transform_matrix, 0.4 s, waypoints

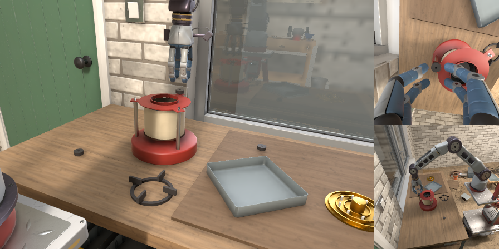R 870 -10 221, 0 0 -100, -98 -20 0, 30, tips 18 -23 147, 18 23 147, -18 23 147, -18 -22 147. Camera 119 -330 402, 86 33 -39, 38 -93 4
matrix: 0.203 -0.979 -0.002 0.870 -0.979 -0.203 0.000 -0.010 -0.001 0.002 -1.000 0.221; gripper: 0.030; thumb: 0.018 -0.023 0.147; index: 0.018 0.023 0.147; middle: -0.018 0.023 0.147; ring: -0.018 -0.022 0.147

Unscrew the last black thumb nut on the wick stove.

matrix: 0.205 -0.979 -0.001 0.870 -0.979 -0.205 0.002 -0.011 -0.002 0.001 -1.000 0.206; gripper: 0.023; thumb: 0.018 -0.019 0.147; index: 0.018 0.018 0.147; middle: -0.018 0.018 0.147; ring: -0.018 -0.018 0.147
